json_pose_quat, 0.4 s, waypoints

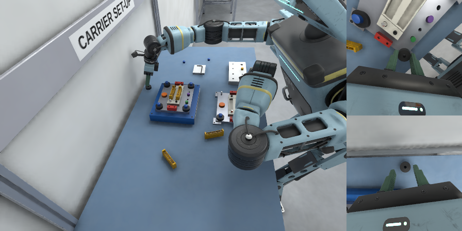R 743 -276 53, 27 0 -96, -1 -100 0, 47. L 272 31 58, 0 0 -100, -97 -23 0, 32. Base. Camera 553 613 670, 6 -70 -71, -100 0 -9
{"right": {"position": [0.743, -0.276, 0.053], "rotation": [0.000, 0.990, -0.006, 0.138], "gripper": 0.047}, "left": {"position": [0.272, 0.031, 0.058], "rotation": [0.000, 0.786, -0.619, 0.001], "gripper": 0.032}, "base": [0.000, 0.000, 0.000]}

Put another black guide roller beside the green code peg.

{"left": {"position": [0.272, 0.031, 0.049], "gripper": 0.000}}
